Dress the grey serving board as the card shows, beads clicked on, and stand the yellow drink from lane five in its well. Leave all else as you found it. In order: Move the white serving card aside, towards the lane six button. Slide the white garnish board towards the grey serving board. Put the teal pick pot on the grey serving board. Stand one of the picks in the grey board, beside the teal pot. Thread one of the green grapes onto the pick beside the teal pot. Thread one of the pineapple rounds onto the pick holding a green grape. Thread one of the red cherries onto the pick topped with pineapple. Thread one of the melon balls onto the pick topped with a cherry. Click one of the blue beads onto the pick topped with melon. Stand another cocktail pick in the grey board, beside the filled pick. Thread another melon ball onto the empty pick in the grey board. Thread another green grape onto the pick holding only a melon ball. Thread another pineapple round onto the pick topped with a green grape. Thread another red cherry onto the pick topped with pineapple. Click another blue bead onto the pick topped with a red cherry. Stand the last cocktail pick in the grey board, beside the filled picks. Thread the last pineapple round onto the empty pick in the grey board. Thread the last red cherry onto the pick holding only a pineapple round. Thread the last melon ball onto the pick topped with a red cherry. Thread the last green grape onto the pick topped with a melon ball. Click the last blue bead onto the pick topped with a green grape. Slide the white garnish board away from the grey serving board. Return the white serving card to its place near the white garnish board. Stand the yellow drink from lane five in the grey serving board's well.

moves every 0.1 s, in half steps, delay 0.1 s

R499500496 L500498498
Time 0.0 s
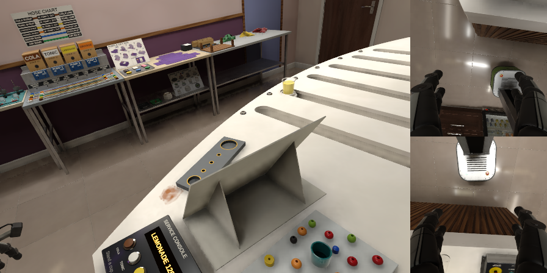C531 R409608207500600500441500581126t518426647i518574647m482574647r482426647e394573136 L373620313500600500559500419126t518574647i518426647m482426647r482574647e347573242

E491504
R500498498 E468514
R500498498 E435528
L499498496 E401543
E375555
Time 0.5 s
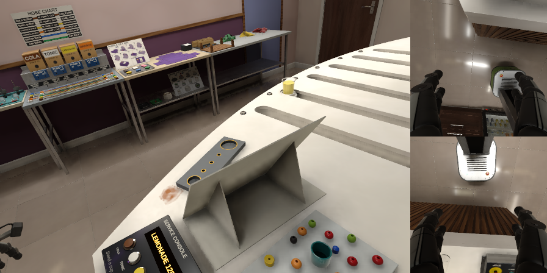C531 R409608207500600500441500581126t518426647i518574647m482574647r482426647e394573136 L373620314500600500559500419126t518574647i518426647m482426647r482574647e347573243

E360561
E359562
E371556
E398544
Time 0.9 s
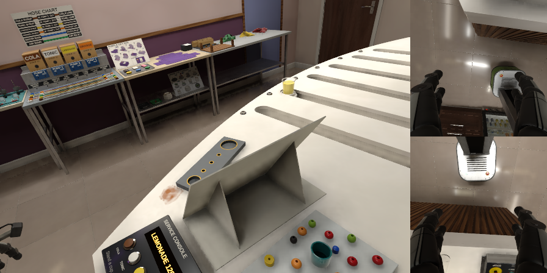C531 R409608207500600500441500581126t518426647i518574647m482574647r482426647e394573136 L373620313500600500559500419126t518574647i518426647m482426647r482574647e347573242

E434528
hold
hold
hold
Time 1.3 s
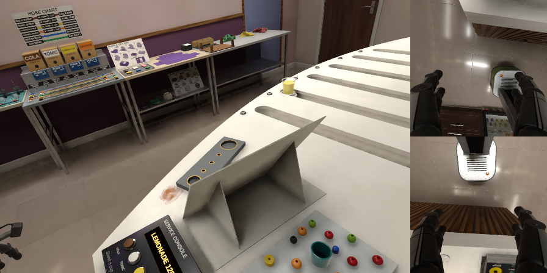C531 R409608207500600500441500581126t518426647i518574647m482574647r482426647e394573136 L373620313500600500559500419126t518574647i518426647m482426647r482574647e347573242

hold
hold
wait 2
B500501500
B500504499
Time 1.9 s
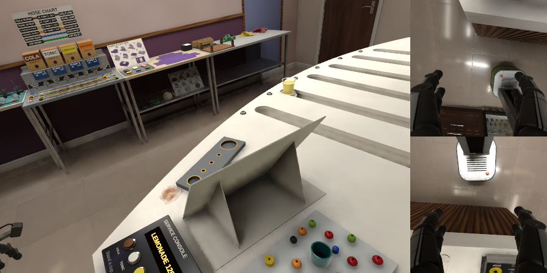C531 R409608207500600500441500581126t518426647i518574647m482574647r482426647e394573136 L373620313500600500559500419126t518574647i518426647m482426647r482574647e347573243

B501507497
B501510496
B501513495
B501516494
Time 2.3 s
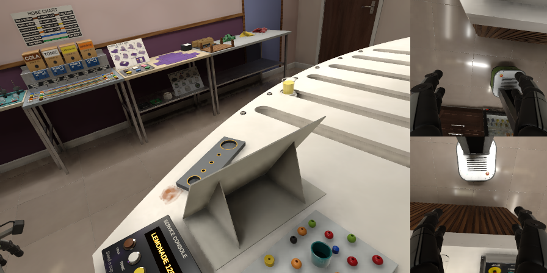C531 R408608209500600500442500581126t518426647i518574647m482574647r482426647e392573139 L372620316500600500558500419126t518574647i518426647m482426647r482574647e346573246

B502520492
B502523491
B503525490
B503528489
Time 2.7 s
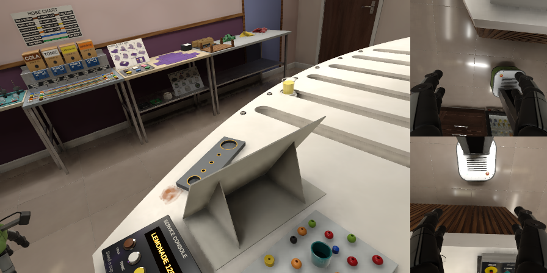C531 R404608215500600500444500583126t518426647i518574647m482574647r482426647e387573146 L372620323500600500556500417126t518574647i518426647m482426647r482574647e343573254

B503531488
B503534487
B503537486
B504540485
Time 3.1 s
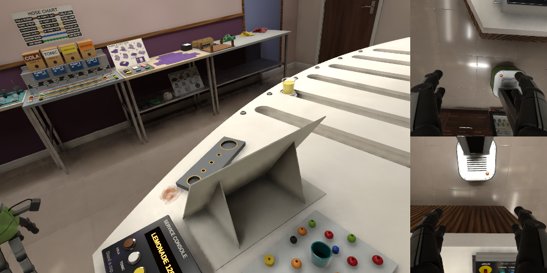C531 R399608225500600500447500585126t518426647i518574647m482574647r482426647e379573156 L371620334500600500553500415126t518574647i518426647m482426647r482574647e340573266

B504543484
B505544483
B505546482
B505549481
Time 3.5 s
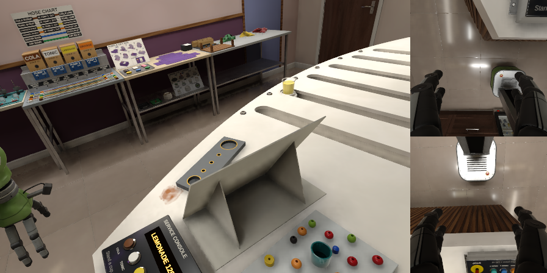C531 R394608237500600500451500587126t518426647i518574647m482574647r482426647e373573167 L370620347500600500549500413126t518574647i518426647m482426647r482574647e337573277

B505552480
B505554479
B506556479
B506557478
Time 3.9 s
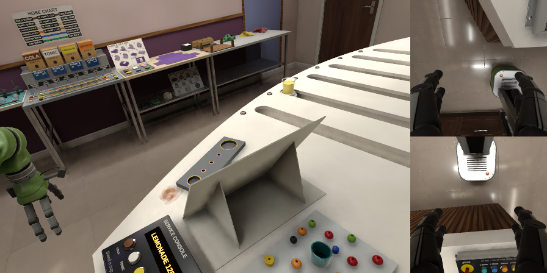C531 R387608255500600500457500590126t518426647i518574647m482574647r482426647e360573188 L371620366500600500543500410126t518574647i518426647m482426647r482574647e333573301

B506559477
B506560476
B507562476
B507563476
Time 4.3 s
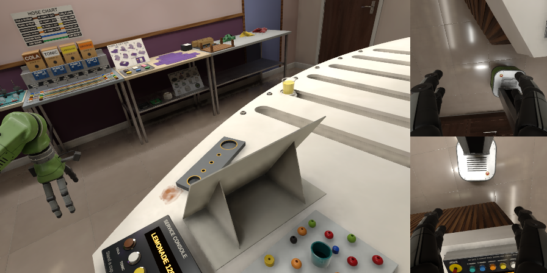C531 R382608274500600500463500593126t518426647i518574647m482574647r482426647e350573209 L373620386500600500537500407126t518574647i518426647m482426647r482574647e330573324

B507565475
B507565475
B507566475
B507567474
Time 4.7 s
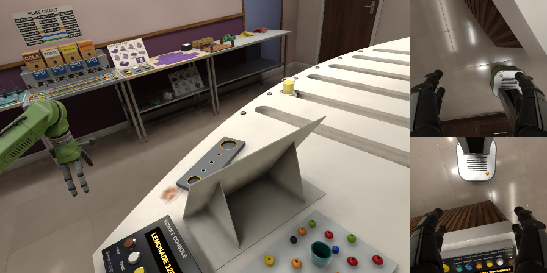C531 R377608292500600500469500595126t518426647i518574647m482574647r482426647e343573227 L376620405500600500531500405126t518574647i518426647m482426647r482574647e329573342

B507568474
B507568474
B507568474
B508568473
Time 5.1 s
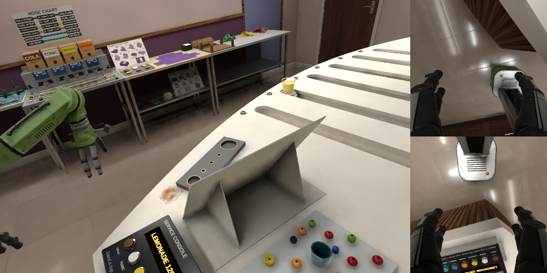C531 R374608314500600500476500597126t518426647i518574647m482574647r482426647e334573251 L380620427500600500524500403126t518574647i518426647m482426647r482574647e329573367

B508568474
B507569474
B507568474
B507568474
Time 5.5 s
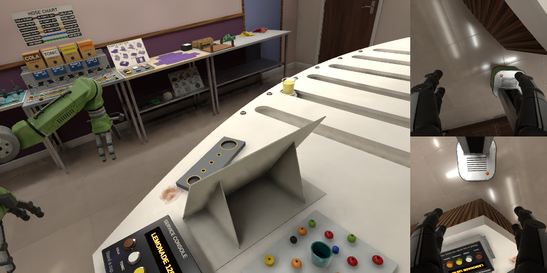C531 R372608336500600500483500599126t518426647i518574647m482574647r482426647e328573277 L387620448500600500517500401126t518574647i518426647m482426647r482574647e332573393

B507567474
B507566474
B507565475
B507564475
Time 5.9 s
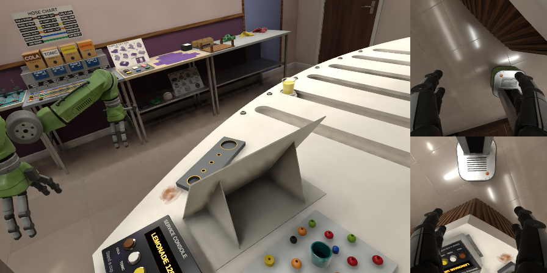C531 R372608361500600500492500600126t518426647i518574647m482574647r482426647e322573309 L396620471500600500508500400126t518574647i518426647m482426647r482574647e337573424

B507563476
B507562476
B506560477
B506559477
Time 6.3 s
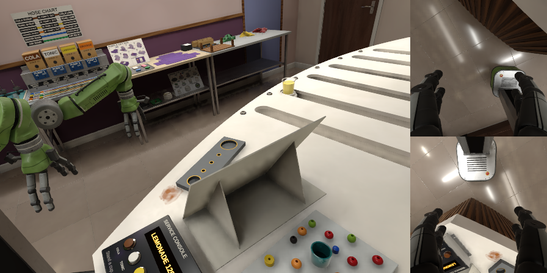C531 R373608381500600500499500600126t518426647i518574647m482574647r482426647e320573332 L405620490500600500501500400126t518574647i518426647m482426647r482574647e343573446

B506557478
B506555479
B505553480
B505551480
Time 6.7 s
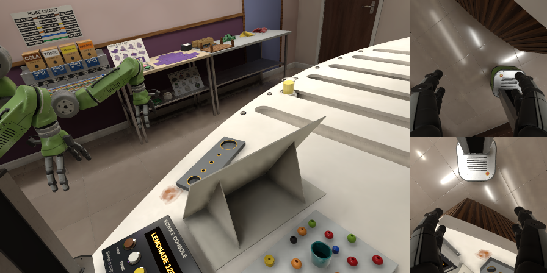C531 R375608397500600500504500600126t518426647i518574647m482574647r482426647e320573349 L413620504500600500496500400126t518574647i518426647m482426647r482574647e348573462

B505549481
B505546482
B504544483
B504542484
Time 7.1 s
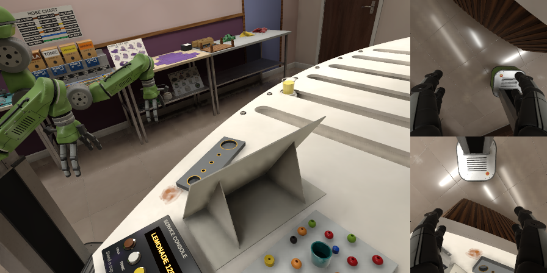C531 R379608415500600500510500600126t518426647i518574647m482574647r482426647e320573372 L423620518500600500490500401126t518574647i518426647m482426647r482574647e356573483

B504539485
B504536486
B503534487
B503531488
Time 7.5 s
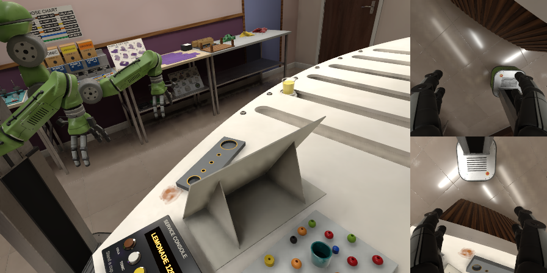C531 R382608426500600500514500599126t518426647i518574647m482574647r482426647e322573386 L430620528500600500486500401126t518574647i518426647m482426647r482574647e362573495

B503528489
B502525491
B502522492
B502519493
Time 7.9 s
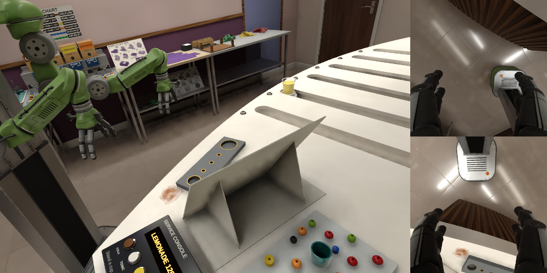C531 R384608435500600500517500599126t518426647i518574647m482574647r482426647e323573396 L435620535500600500483500401126t518574647i518426647m482426647r482574647e366573504

B501516494
B501512495
B501509496
B501506497
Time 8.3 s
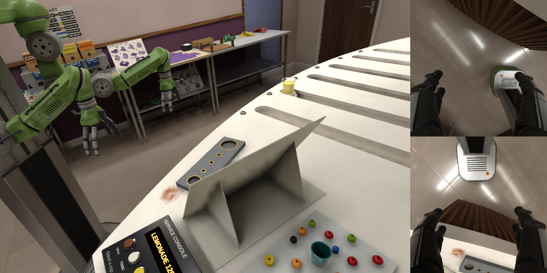C531 R385608439500600500518500598126t518426647i518574647m482574647r482426647e324573401 L438620539500600500482500402126t518574647i518426647m482426647r482574647e368573508

hold
B501503499
B504506498
B507512495
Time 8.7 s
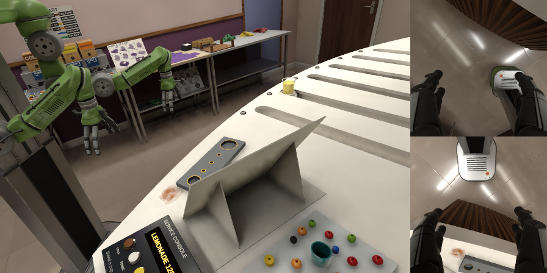C531 R386607439500600500519500598126t518426647i518574647m482574647r482426647e324573403 L439619539500600500481500402126t518574647i518426647m482426647r482574647e370573510

B511518492
B515524489
B520529487
B523534485
